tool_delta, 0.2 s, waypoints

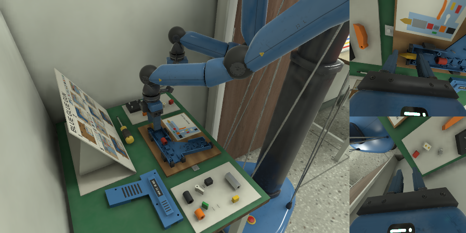R 7 541 946, 0 100 0, -99 0 -10, 27. L -93 606 721, 0 100 0, 47 0 -88, 51. Base. Camera 1432, -1 62 78, 100 1 0

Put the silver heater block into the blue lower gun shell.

R500500500 L506517474500500492488 B500500500
